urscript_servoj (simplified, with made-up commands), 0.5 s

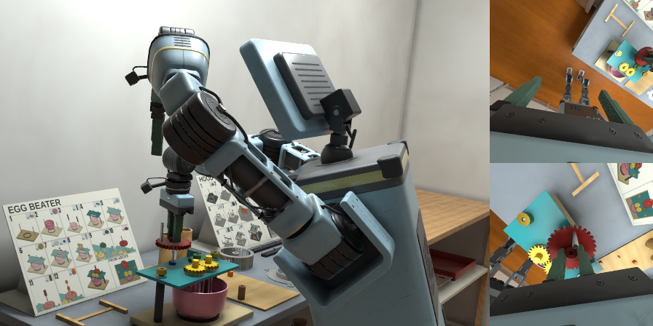R joints 125 39 -105 97 102 -84 8, 508 -202 1035, 0 0 -100, 73 -68 0, 22. L joints 152 31 -90 87 -52 112 -116, 406 161 1332, 0 0 -100, 0 -100 0, 110. Torso joints 463. Base. Camera -104 1510 1544, 24 -96 -16, -96 -26 9
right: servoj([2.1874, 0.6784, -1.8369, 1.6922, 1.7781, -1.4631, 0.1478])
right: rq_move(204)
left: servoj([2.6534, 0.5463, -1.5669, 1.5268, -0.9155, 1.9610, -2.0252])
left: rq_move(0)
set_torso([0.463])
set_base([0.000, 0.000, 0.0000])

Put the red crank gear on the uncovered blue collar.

right: servoj([2.1757, 0.6779, -1.8384, 1.6972, 1.7668, -1.4541, 0.1317])
right: rq_move(255)
left: servoj([2.6533, 0.5471, -1.5667, 1.5274, -0.9154, 1.9608, -2.0250])
set_base([0.000, 0.000, -0.0002])
